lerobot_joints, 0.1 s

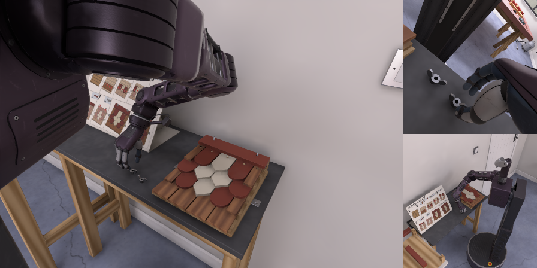R joints 69 18 -108 79 114 -67 -105, 365 1 39, 0 0 -100, -91 41 0, 27, tips 13 20 105, 20 59 105, 5 59 106, -8 34 55, -18 33 50. Torso joints 766. Base. Camera -153 -272 475, 86 11 -50, 16 -98 6
{"j1.pos": 69.1, "j2.pos": 17.9, "j3.pos": -107.9, "j4.pos": 79.4, "j5.pos": 113.6, "j6.pos": -67.3, "j7.pos": -104.8, "grip.pos": 33, "thumb_x.pos": 12.6, "thumb_y.pos": 19.5, "thumb_z.pos": 104.6, "index_x.pos": 19.7, "index_y.pos": 58.8, "index_z.pos": 105.4, "middle_x.pos": 5.4, "middle_y.pos": 58.5, "middle_z.pos": 105.6, "ring_x.pos": -8.2, "ring_y.pos": 33.9, "ring_z.pos": 55.5, "little_x.pos": -17.7, "little_y.pos": 32.6, "little_z.pos": 50.4, "t1.pos": 766.4, "forward.pos": 0.0, "left.pos": 0.0, "turn_left.pos": 0.0}

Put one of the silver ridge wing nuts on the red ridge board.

{"j1.pos": 68.7, "j2.pos": 17.7, "j3.pos": -107.9, "j4.pos": 78.8, "j5.pos": 113.5, "j6.pos": -67.3, "j7.pos": -105.2, "grip.pos": 22, "thumb_x.pos": 13.1, "thumb_y.pos": 25.0, "thumb_z.pos": 103.1, "index_x.pos": 19.6, "index_y.pos": 56.0, "index_z.pos": 104.4, "middle_x.pos": 5.4, "middle_y.pos": 55.2, "middle_z.pos": 104.1, "ring_x.pos": -8.2, "ring_y.pos": 33.9, "ring_z.pos": 55.6, "little_x.pos": -18.0, "little_y.pos": 33.0, "little_z.pos": 49.9, "t1.pos": 766.4, "forward.pos": 0.0, "left.pos": 0.0, "turn_left.pos": 0.0}
